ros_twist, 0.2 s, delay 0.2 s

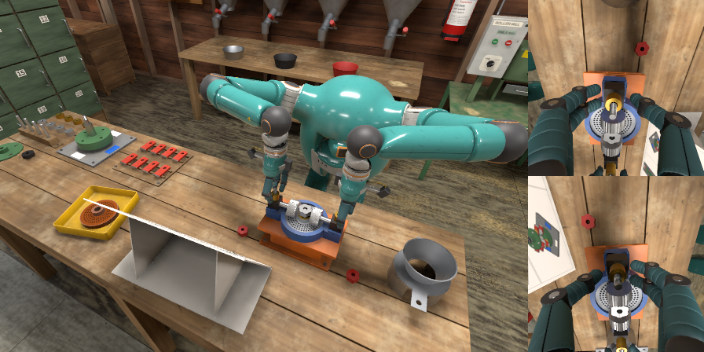R 497 -98 163, -1 0 -100, -100 1 1, 38, tips 0 -28 145, 12 28 147, -12 27 146. L 498 105 165, 0 0 -100, 100 -1 0, 40, tips 0 29 145, 12 -29 147, -12 -28 146. Base. Camera 1025 134 726, -68 -34 -66, -44 90 -1

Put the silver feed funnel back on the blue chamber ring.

right_twist: {linear: {x: 0.000, y: -0.059, z: 0.023}, angular: {x: 0.00, y: 0.00, z: 0.00}}
right_gripper: {position: 0.050}
right_thumb: {thumb_x: 0.000, thumb_y: 0.000, thumb_z: 0.000}
right_index: {index_x: 0.000, index_y: 0.000, index_z: 0.000}
right_middle: {middle_x: 0.000, middle_y: 0.000, middle_z: 0.000}
left_twist: {linear: {x: -0.006, y: 0.152, z: 0.033}, angular: {x: -0.01, y: -0.01, z: -0.67}}
left_gripper: {position: 0.118}
left_thumb: {thumb_x: 0.000, thumb_y: 0.078, thumb_z: 0.002}
left_index: {index_x: 0.000, index_y: -0.062, index_z: 0.002}
left_middle: {middle_x: 0.000, middle_y: -0.073, middle_z: 0.002}
cmd_vel: {linear: {x: 0.000, y: 0.000}, angular: {z: 0.00}}
